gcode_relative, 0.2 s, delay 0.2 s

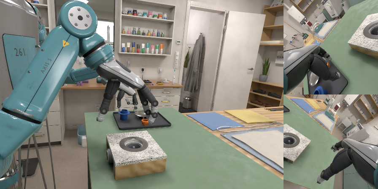R 393 -187 256, 0 0 -100, 100 0 0, 96, tips 15 -12 123, 21 106 124, 4 106 125. L 445 251 126, 2 -1 -100, -99 13 -2, 36, tips 15 -12 125, 15 -82 126, 7 -43 74. Base. Camera 350 -586 413, 18 95 -24, 98 -18 6

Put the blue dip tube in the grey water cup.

T2 G91 G1 X-0.5 Y47.7 Z-1.1 A-0.3 B0.4 C5.1 S36.1
